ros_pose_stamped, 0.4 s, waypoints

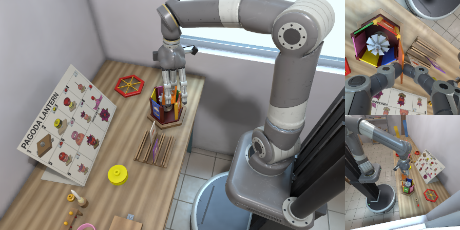R 481 -120 258, 0 14 -99, -60 79 11, 0, tips 0 -12 175, 30 100 175, 0 8 177, -30 94 176. Base. Camera 190 511 970, 25 -55 -79, -92 -38 -2
pose: {position: {x: 0.4809, y: -0.1203, z: 0.2584}, orientation: {x: -0.318, y: 0.946, z: 0.065, w: 0.025}}
gripper: {position: 0.0000}
thumb: {thumb_x: 0.0000, thumb_y: -0.0119, thumb_z: 0.1748}
index: {index_x: 0.0303, index_y: 0.0995, index_z: 0.1747}
middle: {middle_x: 0.0000, middle_y: 0.0085, middle_z: 0.1771}
ring: {ring_x: -0.0303, ring_y: 0.0943, ring_z: 0.1763}
base: {forward: 0.0000, left: 0.0000, turn_left: 0.000}

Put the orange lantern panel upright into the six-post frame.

pose: {position: {x: 0.4806, y: -0.1192, z: 0.2485}, orientation: {x: -0.319, y: 0.946, z: 0.052, w: 0.023}}
thumb: {thumb_x: 0.0000, thumb_y: -0.0001, thumb_z: 0.1696}
index: {index_x: 0.0303, index_y: 0.0992, index_z: 0.1749}
middle: {middle_x: 0.0000, middle_y: -0.0105, middle_z: 0.1677}
ring: {ring_x: -0.0303, ring_y: 0.0940, ring_z: 0.1764}
